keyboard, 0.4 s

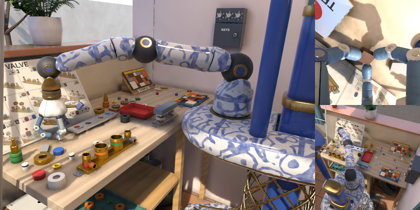R -357 399 781, -3 100 1, -23 0 -97, 23, tips 0 -20 132, 17 9 133, -17 9 133. Base. Camera 1193, 1 32 95, 100 -3 0

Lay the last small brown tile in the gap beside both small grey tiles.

> d41 r41 w38 e5 l1 x15
